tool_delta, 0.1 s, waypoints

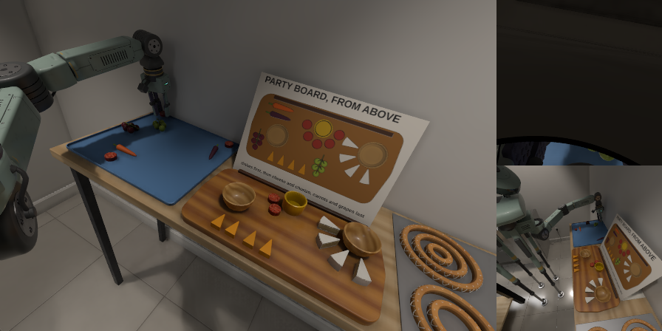R -283 397 844, 8 99 15, 95 -3 -31, 30. Base. Camera 435, 10 58 81, 99 -16 0

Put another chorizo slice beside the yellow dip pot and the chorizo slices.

R497523446500500500495 B499501500
